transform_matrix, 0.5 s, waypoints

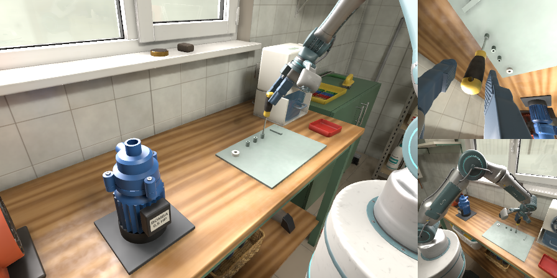R 639 -72 189, 17 46 -87, -93 38 2, 54. Base. Camera -127 487 539, 81 -31 -50, -35 -94 3
matrix: -0.337 -0.926 0.169 0.639 -0.805 0.376 0.459 -0.072 -0.488 0.018 -0.872 0.189; gripper: 0.054
base: 0.000 0.000 0.000

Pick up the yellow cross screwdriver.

matrix: -0.718 -0.663 0.211 0.646 -0.596 0.743 0.305 -0.072 -0.359 0.094 -0.929 0.228
base: 0.001 -0.001 0.000
